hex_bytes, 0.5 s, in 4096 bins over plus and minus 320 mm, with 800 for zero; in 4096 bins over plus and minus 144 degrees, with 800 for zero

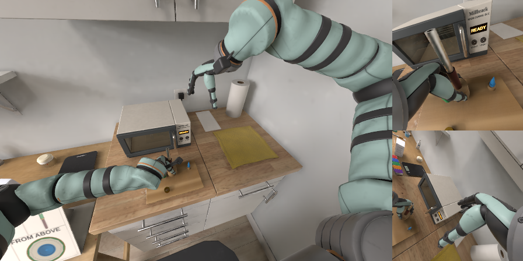R 20 177 344, -3 100 4, -67 -5 74, 81, tips 13 -10 103, 18 89 104, 3 90 105. L -89 480 307, 44 88 19, 56 -10 -82, 30, tips 8 -21 107, 20 -61 108, 3 -65 109. Base. Camera 673, 1 66 75, 100 -2 0

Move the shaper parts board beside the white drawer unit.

7FE7FF8008008008000008008008008008008008008008007E47FD838800800800D0C800800800800800800800800800800800800
